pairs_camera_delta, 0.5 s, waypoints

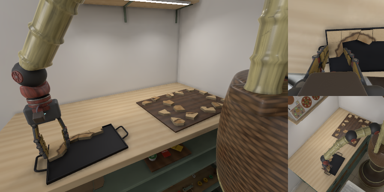R -330 191 514, 5 93 36, 85 -23 48, 58. Base. Camera 385, -5 -93 -36

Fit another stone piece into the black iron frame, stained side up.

position x=+3 y=-13 z=-3 rotation rx=+0.1 ry=+0.0 rz=+0.1 grip=+3 | base forward=+0 left=+0 turn_left=+0.0
